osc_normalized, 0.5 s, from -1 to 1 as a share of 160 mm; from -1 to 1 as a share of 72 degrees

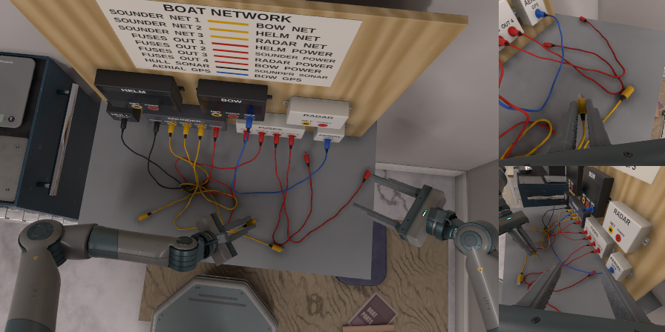R 574 -386 262, 37 72 -58, 89 -45 0, 75. L 482 -101 52, 40 -58 -71, -82 -57 0, 16. Base. Camera 394 -110 1271, 21 2 -98, 11 -99 0

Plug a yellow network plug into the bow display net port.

[0.000, 0.000, 0.000, 0.000, 0.000, 0.000, -0.16, 0.092, 0.110, 0.167, -0.042, 0.110, 0.103, 0.99, 0.000, 0.000, 0.000]
